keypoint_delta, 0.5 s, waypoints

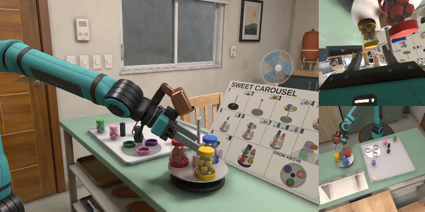R 93 258 667, 84 53 -6, 7 0 100, 58. Camera 400, 0 23 97, 100 0 0

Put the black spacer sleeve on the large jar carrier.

R413468576510506536481507535
